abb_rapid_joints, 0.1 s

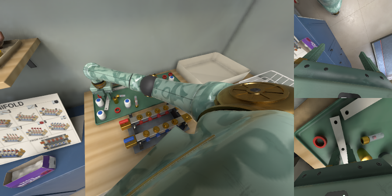R joints 65 10 -52 55 88 -119 -71, 582 -137 917, -1 -2 -100, -58 -82 2, 22. L joints 88 120 -68 137 -118 121 -173, 204 463 1123, 0 1 -100, -50 87 0, 110. Torso joints 377. Base. Head -42 50. Camera 110 -51 1409, 48 -43 -77, -67 -74 0
T_ROB_R: MoveAbsJ [65.1,9.9,-52.4,55.5,87.8,-119.4,-71.0], vmax, fine, tool0;
T_ROB_R: g_MoveTo 21.8;
T_ROB_L: MoveAbsJ [87.7,119.6,-67.9,136.7,-117.9,120.8,-172.5], vmax, fine, tool0;
T_ROB_L: g_MoveTo 110.0;
Set_torso [376.9];
Set_base [0.0,0.0,0.0];
Set_head [-41.9,49.9];

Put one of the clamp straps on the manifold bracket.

T_ROB_R: MoveAbsJ [65.4,10.2,-52.3,56.4,88.9,-120.8,-69.8], vmax, fine, tool0;
T_ROB_R: g_MoveTo 18.7;
Set_base [0.1,0.1,0.0];
